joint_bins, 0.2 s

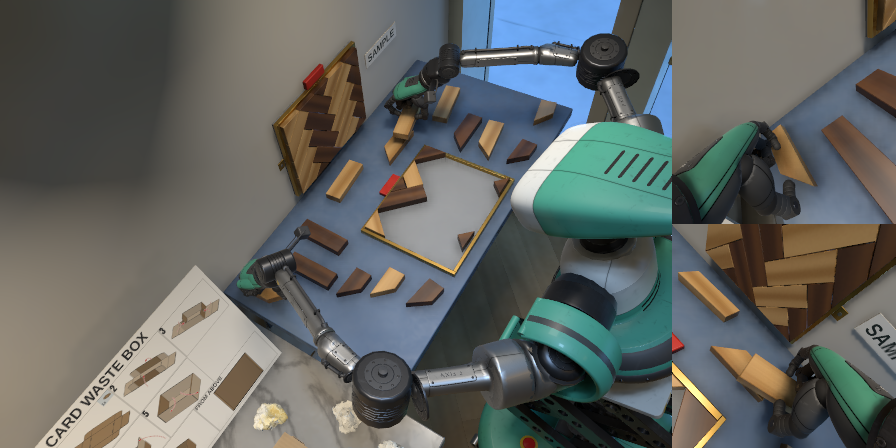R joints 129 54 -112 83 93 -50 16, 688 -286 858, 0 -1 -100, 97 25 0, 22, tips 17 21 107, 17 72 107, 6 44 64, -10 41 57, -22 41 52. L joints 126 50 -112 77 88 -55 29, 699 306 834, -8 -1 -100, -100 0 8, 30, tips 16 -16 107, 16 -78 108, 6 -44 74, -10 -40 66, -21 -39 59. Torso joints 113. Base. Camera 62 665 1990, 43 -41 -81, -81 -57 -14

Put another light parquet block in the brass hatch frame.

129 145 135 168 128 127 114 20 128 128 128 128 128 128 128 129 128 128 129 128 128 128 128 127 129 128 127 127 129 129 80 128 128 128 128 128 128 128 128 128 128 128 128 128 128 128 128 128 128 128
